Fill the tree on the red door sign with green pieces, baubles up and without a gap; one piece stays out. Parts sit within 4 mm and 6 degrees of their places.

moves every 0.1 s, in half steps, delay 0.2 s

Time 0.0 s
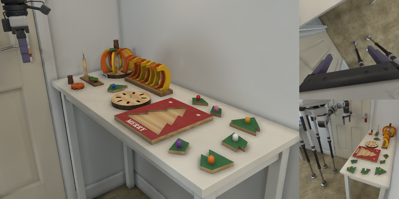C522 R400555476500600500542500409110e314521465

hold
B505499500
B516498500
B532496500
B547494499
B557492499
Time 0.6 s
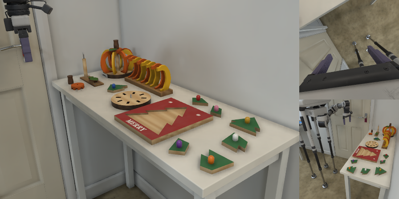C522 R405554478501600500542500409110e320521467

B559492499
B556493499
B547494499
B534496500
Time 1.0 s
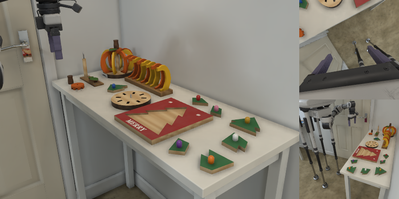C522 R428555485500600500542500409110e342521474

B518498500
hold
hold
hold
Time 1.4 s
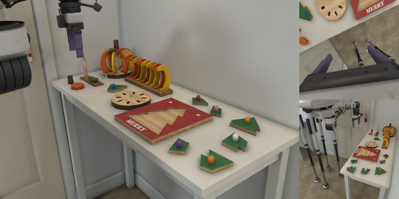C522 R438555488500600500542500409110e352521477

hold
hold
hold
R509504492500500500460
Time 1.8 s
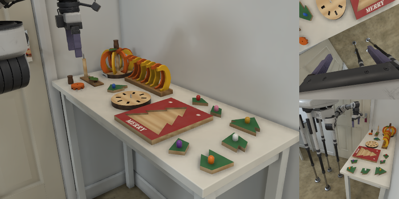C522 R437555488500600500542500409110e351521477

R523512483500500500460
R544522467500502500460
R564532452500504500460
R583540440500508500460e570474547
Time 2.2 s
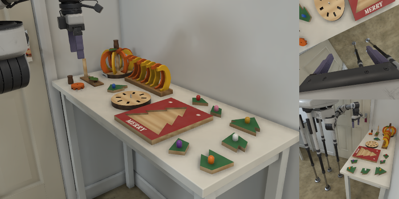C522 R442557484500600500542500409089e354520479

R591544433500510500462e588470551
R594546430500510500500e602470550
R594546430500510500500e617498560
R595544432498508499500e632516561
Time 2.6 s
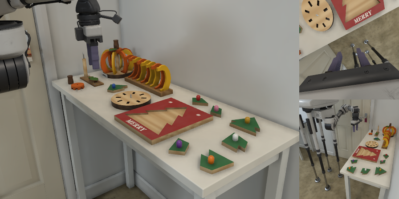C522 R459565471500600500536501407036e372514489

R597544430498510499500e636512550
R595546429498510499500
R595546429501510498500e642502522
R597544430501510498500e649532520
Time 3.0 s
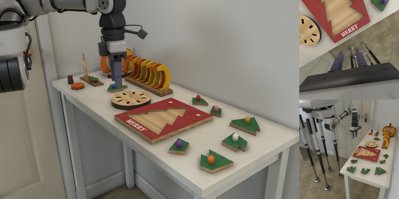C522 R479575457499600500530500404036e399515499

R597546430498510499500e647540510
R595548432498510499500e640532493
R594548433500508497500
R589548436500508497500
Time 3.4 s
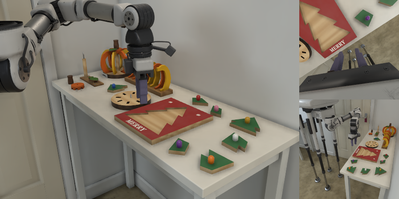C522 R498584443499600500523500403036e429521500

R581546443498508499500
R565542455
R549536468
R530528481501502498500
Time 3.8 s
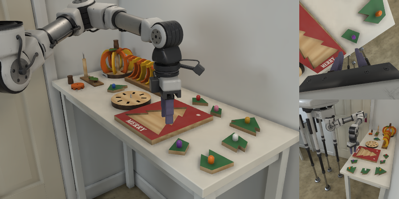C522 R514594430499600500518500402036e451525494

R513522490
R505512497
hold
hold
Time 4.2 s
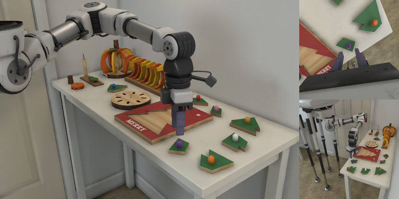C522 R518599428500600500517501401036e456528492

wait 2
R503514500
R504528501
R504546501
R504552501498500499464
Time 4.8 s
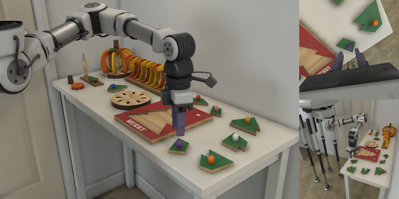C522 R518600428500600500517500401036e457529492

R502544501
R500528500
R500514500
hold
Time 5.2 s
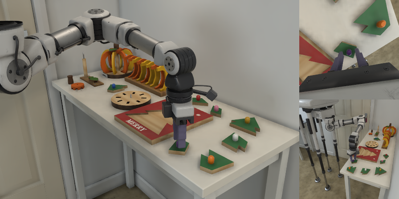C522 R519609428500600500517500401025e457533492

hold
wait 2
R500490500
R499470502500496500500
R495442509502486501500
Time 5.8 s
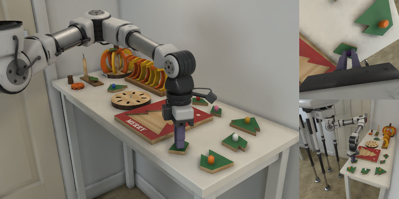C522 R519610428500600500517500401014e457533492

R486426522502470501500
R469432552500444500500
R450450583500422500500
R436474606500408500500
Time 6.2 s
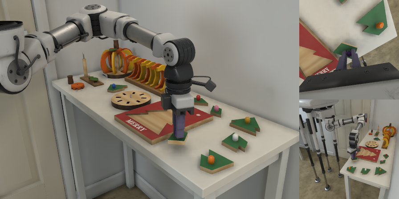C522 R517598431500600500531500405016e451526494

R432492610499404502500
R435510607499408502500
R441524600500420503500
R455538574502448501500
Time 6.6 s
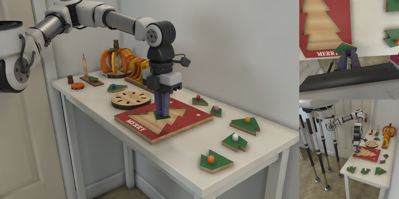C522 R504594452501600500582499442014e426521500

R472546548502476501500
R488544524
R497532510
hold
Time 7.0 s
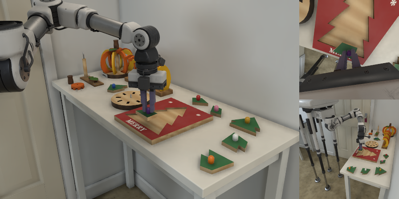C522 R496601465500600500596500471014e416524502

R501504498
hold
hold
R500500500
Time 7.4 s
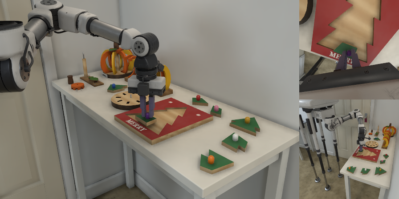C522 R496604466499600500596501471015e417525502

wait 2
R499500502500494500500
R497502500500490500500
hold
R500502500500496500500
R500504500
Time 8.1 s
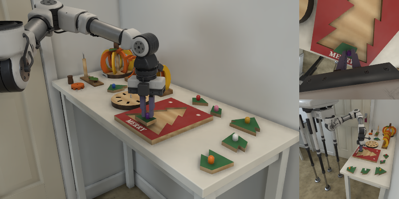C522 R496605466500600500597500475015e416525502

R500510500
R498510499
R498508499
R498506499
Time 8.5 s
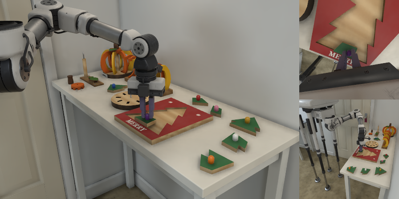C522 R496606466500600500597500476015e417525503

R500506500
hold
hold
hold
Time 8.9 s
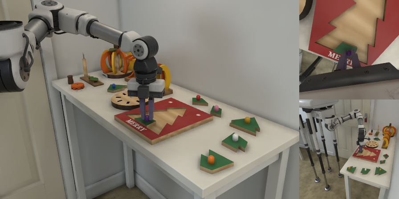C522 R496607466500600500597500476015e417525503

R499504502500500500518
hold
hold
hold
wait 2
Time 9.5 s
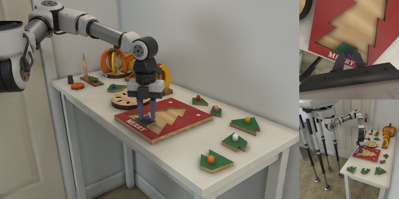C522 R495607466500600500597500476033e417526503

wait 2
R500484500500500500503
R506468500
R528452498
R558446497498502499500
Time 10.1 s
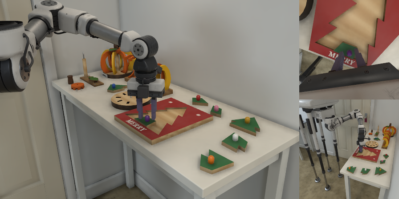C522 R496604466500600500597500476033e416524502

R593454496500504500500
R619470494500504500500
R636486492500506500500
R638496492498506499500
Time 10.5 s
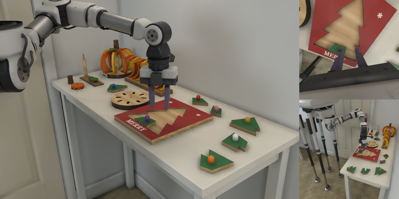C522 R512595465500600500596500474036e431522500

R638500492
R638500492501504498500
R640502493501506498500
R639504495501506498500
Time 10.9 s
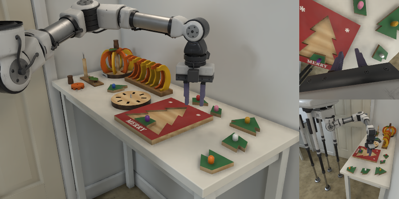C522 R540595464499600499596501471036e455527492

R631508494500504497500
R620516495500504497500
R598528497501504498500
R572536499
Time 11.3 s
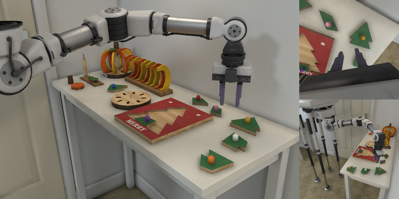C522 R566596462499600499594501467036e478533476

R543534500
R519528503
hold
R502506501
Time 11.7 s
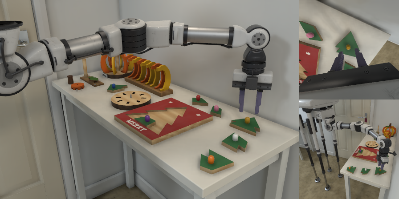C522 R576602462499600500594501466036e487539465

hold
hold
hold
R497510503
R496518507
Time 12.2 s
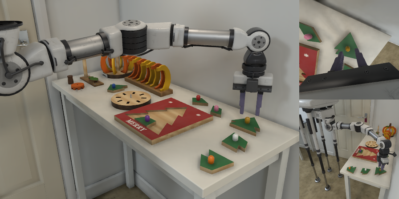C522 R576603462499600500594501466036e487539465

R498530506
R499536502500500500465
R500532500
R499520502
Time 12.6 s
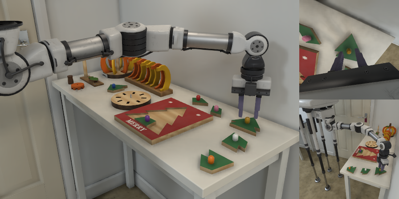C522 R576609463499600500594501466036e487542466

hold
R500504500
hold
hold
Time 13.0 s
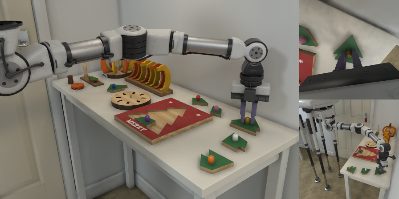C522 R576611463499600500594501466015e486543466

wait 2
R500488500
R500470500
R496444502501502498500
R485428505
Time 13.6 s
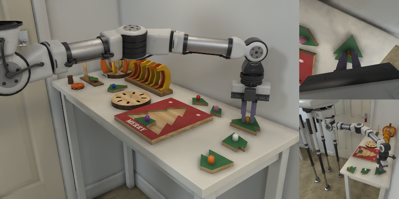C522 R576609463499600500594501466015e486542466

R459426517500506500500
R431440531499508502500
R405462543499510502500
R390480548500512500500
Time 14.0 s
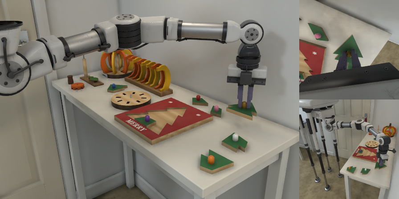C522 R569595466500600501593500463015e479533474

R381494550500512500500
R381500550499512502500
R381504550499512502500
R383510550499512502500
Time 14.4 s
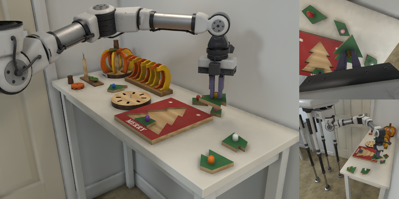C522 R546592476501600501590500455015e457528491

R393522545499510502500
R408534540499508502500e413500528
R438548526e442510519
R466552515
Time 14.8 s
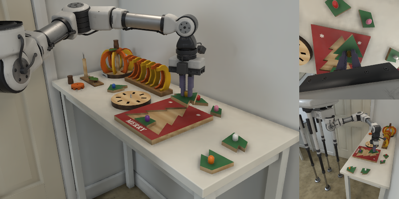C522 R525596485500600500586500449015e436528500

R488544505500502500500
R496528502
R500512500
R500504500
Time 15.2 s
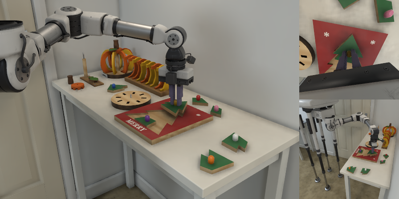C522 R520605487500600500585500448015e432531502

hold
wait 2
R499502502
R499506502
R499510502
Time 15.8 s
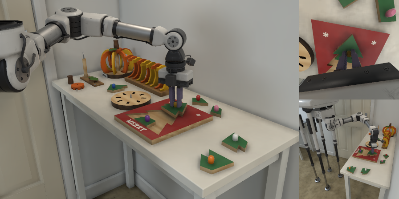C522 R520605487500600500585500448015e432531502

R500512500
R500510500
R500508500
R500506500
